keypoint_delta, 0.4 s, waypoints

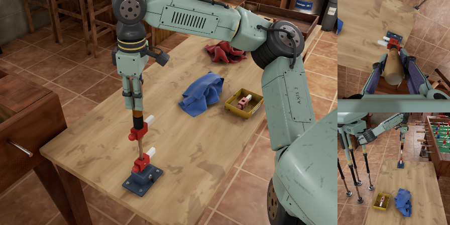R -82 477 628, 0 100 0, -23 0 -97, 30. Base. Camera 806, 0 64 77, 100 0 0

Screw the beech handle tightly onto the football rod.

R499499500506500459494500539 B500500500
